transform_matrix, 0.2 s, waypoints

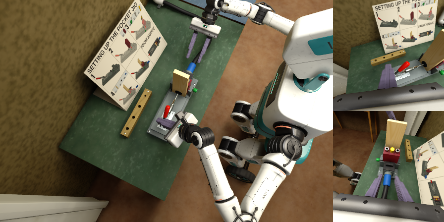R 498 -58 942, 2 70 -72, 100 -2 1, 45. L 508 300 991, 69 -17 -71, -24 -97 0, 0. Base. Camera 360 568 2015, 13 -29 -95, -91 -40 0
right matrix: 0.009 1.000 0.020 0.498 0.716 -0.020 0.698 -0.058 0.698 0.007 -0.716 0.942; gripper: 0.045
left matrix: 0.686 -0.237 0.688 0.508 -0.170 -0.971 -0.165 0.300 0.707 -0.004 -0.707 0.991; gripper: 0.000
base: 0.000 0.000 0.000

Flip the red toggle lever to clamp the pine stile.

right matrix: 0.009 1.000 0.020 0.498 0.716 -0.021 0.698 -0.058 0.698 0.008 -0.716 0.942
left matrix: 0.687 -0.237 0.687 0.493 -0.170 -0.971 -0.166 0.329 0.706 -0.003 -0.708 1.023; gripper: 0.040
